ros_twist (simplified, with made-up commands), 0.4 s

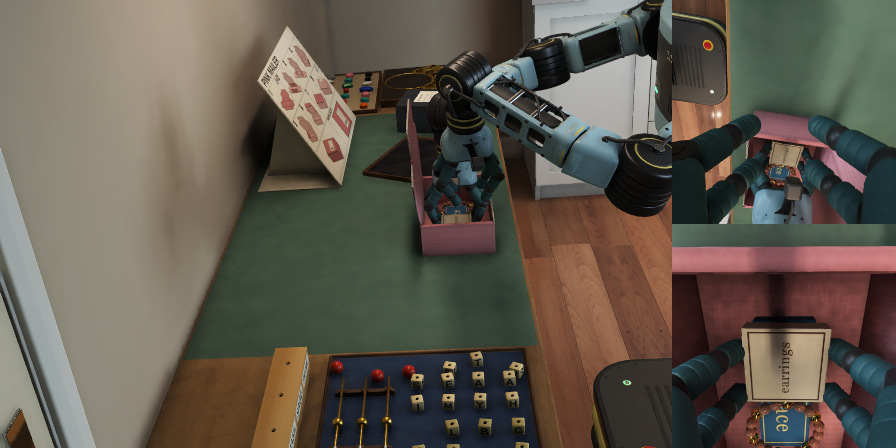R 523 94 836, 0 -1 -100, 100 0 0, 54, tips 19 -33 131, 19 37 131, -19 36 131, -19 -34 131. L 502 255 976, 0 -21 -98, 99 15 -3, 32, tips 18 24 131, 19 -24 131, -19 -24 131, -19 24 131. Base. Camera 536 1602 1640, 13 -88 -46, -99 -9 -11

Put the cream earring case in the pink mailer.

right_twist: {linear: {x: -0.001, y: -0.001, z: -0.002}, angular: {x: 0.00, y: 0.00, z: 0.00}}
right_gripper: {position: 0.065}
right_thumb: {thumb_x: 0.000, thumb_y: -0.029, thumb_z: 0.002}
right_index: {index_x: 0.000, index_y: 0.037, index_z: 0.002}
right_middle: {middle_x: 0.000, middle_y: 0.037, middle_z: 0.003}
right_ring: {ring_x: 0.000, ring_y: -0.035, ring_z: 0.003}
left_twist: {linear: {x: 0.000, y: 0.000, z: 0.000}, angular: {x: 0.00, y: 0.00, z: 0.00}}
left_gripper: {position: 0.032}
left_thumb: {thumb_x: 0.000, thumb_y: 0.000, thumb_z: 0.000}
left_index: {index_x: 0.000, index_y: 0.000, index_z: 0.000}
left_middle: {middle_x: 0.000, middle_y: 0.000, middle_z: 0.000}
left_ring: {ring_x: 0.000, ring_y: 0.000, ring_z: 0.000}
cmd_vel: {linear: {x: 0.000, y: 0.000}, angular: {z: 0.000}}
